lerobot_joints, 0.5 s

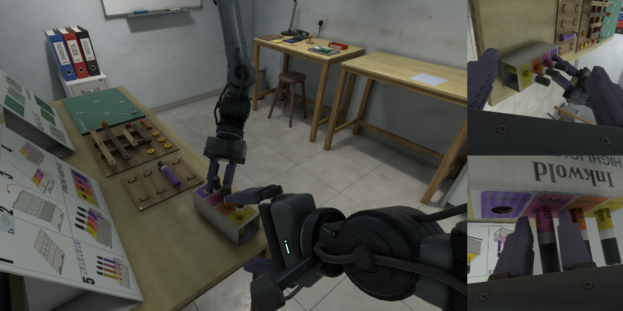R joints -35 51 -53 105 22 -2 15, 131 -181 885, 54 48 -69, -66 75 0, 29. L joints 38 55 -115 122 12 -14 -75, 198 37 1005, 19 -79 -59, -7 -61 79, 94. Torso joints 658. Base. Camera 348 253 1332, -42 -69 -58, -85 52 -1
{"right_j1.pos": -35.1, "right_j2.pos": 51.1, "right_j3.pos": -52.9, "right_j4.pos": 105.1, "right_j5.pos": 21.7, "right_j6.pos": -1.9, "right_j7.pos": 15.3, "right_grip.pos": 30, "left_j1.pos": 37.6, "left_j2.pos": 54.7, "left_j3.pos": -114.9, "left_j4.pos": 122.0, "left_j5.pos": 12.0, "left_j6.pos": -13.5, "left_j7.pos": -75.0, "left_grip.pos": 100, "t1.pos": 658.5, "forward.pos": 0.0, "left.pos": 0.0, "turn_left.pos": 0.0}

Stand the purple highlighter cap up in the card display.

{"right_j1.pos": -37.5, "right_j2.pos": 53.9, "right_j3.pos": -52.3, "right_j4.pos": 106.8, "right_j5.pos": 22.6, "right_j6.pos": -0.6, "right_j7.pos": 17.8, "right_grip.pos": 37, "left_j1.pos": 37.6, "left_j2.pos": 54.7, "left_j3.pos": -114.9, "left_j4.pos": 121.9, "left_j5.pos": 12.0, "left_j6.pos": -13.6, "left_j7.pos": -75.0, "left_grip.pos": 100, "t1.pos": 658.6, "forward.pos": 0.1, "left.pos": 0.0, "turn_left.pos": 0.0}
